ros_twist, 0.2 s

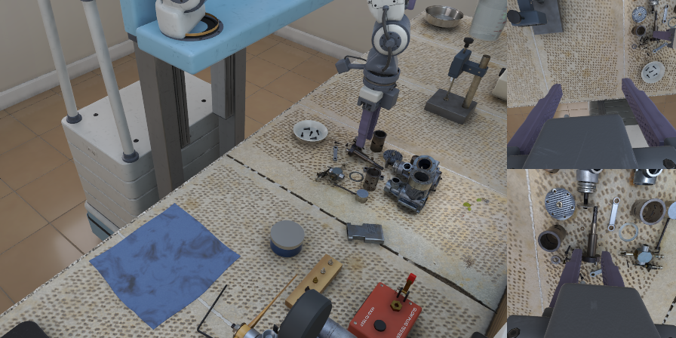R 645 -28 62, 0 0 -100, 1 -100 0, 25. L 608 182 305, 0 0 -100, 0 -100 0, 80. Camera 928 -783 655, -46 58 -67, 77 64 3

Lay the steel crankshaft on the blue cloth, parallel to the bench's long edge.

right_twist: {linear: {x: 0.004, y: 0.001, z: -0.024}, angular: {x: 0.00, y: 0.00, z: 0.00}}
right_gripper: {position: 0.025}
left_twist: {linear: {x: 0.000, y: 0.000, z: 0.000}, angular: {x: 0.00, y: 0.00, z: 0.00}}
left_gripper: {position: 0.080}
